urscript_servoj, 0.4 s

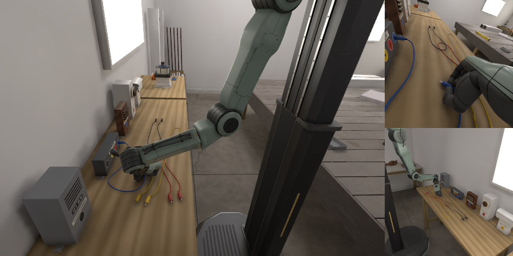R joints -18 12 67 -36 -100 151, 510 -17 -3, 28 -20 -94, -58 -81 0, 0, tips 23 41 127, 25 67 130, 8 54 76, -14 51 68. Torso joints 786. Base. Camera 350 669 627, -6 -87 -49, -100 5 4
servoj([-0.3178, 0.2029, 1.1679, -0.6246, -1.7421, 2.6371])
rq_move(255)
set_thumb([0.023, 0.041, 0.127])
set_index([0.025, 0.067, 0.130])
set_middle([0.008, 0.054, 0.076])
set_ring([-0.014, 0.051, 0.068])
set_torso([0.786])
set_base([0.000, 0.000, 0.0000])

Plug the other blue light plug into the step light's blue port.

servoj([-0.3176, 0.2020, 1.1721, -0.6247, -1.7451, 2.6337])
set_thumb([0.024, 0.047, 0.125])
set_index([0.026, 0.061, 0.127])
set_middle([0.008, 0.053, 0.077])
set_base([0.000, 0.000, 0.0004])
